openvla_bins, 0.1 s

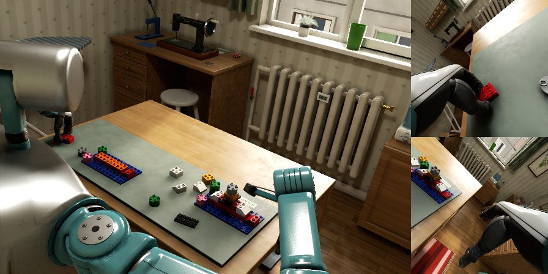R 193 220 883, -9 88 47, 61 -32 73, 96, tips 15 -12 123, 21 106 124, 4 106 125. L -517 -4 1439, -9 88 46, -24 43 -87, 28, tips 15 -24 124, 21 -67 125, 4 -67 126. Camera 750, 9 -88 -47

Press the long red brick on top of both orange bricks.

128 128 128 128 128 128 255 128 128 128 128 128 128 128 128 128 128 128 128 128 128 128 31 129 125 127 128 130 128 128 129 128
